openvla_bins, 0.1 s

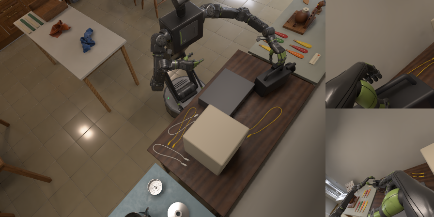R 215 -324 1331, 69 -56 46, 73 55 -41, 47, tips 15 4 126, 15 89 127, 6 44 73, -10 40 65, -21 39 58. L 805 -329 1508, 15 85 50, -34 -43 84, 52, tips 15 -13 124, 21 -80 125, 4 -80 125, -13 -81 121, -28 -82 109. Base. Camera 1501, -14 -48 -87

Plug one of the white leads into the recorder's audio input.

130 145 139 123 123 136 123 128 129 128 128 127 128 128 128 128 128 128 128 128 128 128 126 126 125 129 127 128 139 128 128 128 128 128 128 128 128 128 128 128 128 128 128 128 128 128 128
